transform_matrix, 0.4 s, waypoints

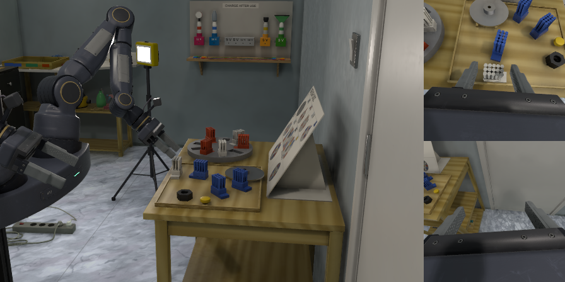R 374 -306 248, 82 27 -50, 31 -95 0, 110. L 395 295 94, 74 8 -67, 11 -99 0, 58. Base. Camera 879 -1098 591, -24 92 -30, 97 25 0
right matrix: 0.478 0.311 0.821 0.374 0.153 -0.950 0.271 -0.306 0.865 -0.004 -0.502 0.248; gripper: 0.110
left matrix: 0.664 0.110 0.740 0.395 0.075 -0.994 0.081 0.295 0.744 0.002 -0.668 0.094; gripper: 0.058
base: 0.000 0.000 0.000

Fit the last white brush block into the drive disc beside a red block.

right matrix: 0.479 0.311 0.821 0.374 0.153 -0.950 0.271 -0.306 0.865 -0.004 -0.502 0.248
left matrix: 0.667 0.104 0.738 0.403 0.069 -0.995 0.078 0.295 0.742 -0.001 -0.671 0.060
